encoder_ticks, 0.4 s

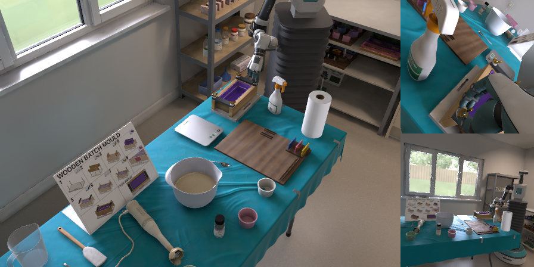R joints -8 17 119 -1 -78 31, 394 -331 122, 0 1 -100, 92 -40 0, 15, tips 13 32 124, 23 59 125, 7 64 126, -10 41 63, -22 40 57. Torso joints 407. Base. Camera 2297 -713 1434, -74 2 -67, 3 100 0
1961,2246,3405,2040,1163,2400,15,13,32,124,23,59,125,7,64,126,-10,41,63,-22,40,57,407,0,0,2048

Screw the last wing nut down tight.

1992,2171,3375,1907,1118,2487,0,19,41,122,23,56,124,6,57,124,-10,42,60,-21,41,54,407,0,0,2048
